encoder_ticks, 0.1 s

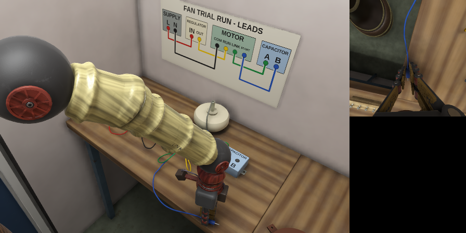R joints 20 23 65 51 -2 40 47, 616 -217 841, 1 -3 -100, 91 42 0, 10. Torso joints 299. Base. Camera 264 -442 1597, 52 54 -66, 73 -69 1
2272,2312,2784,2628,2024,2501,2580,10,299,0,0,2048

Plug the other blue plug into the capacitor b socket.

2270,2297,2782,2633,2041,2496,2569,0,299,0,0,2048
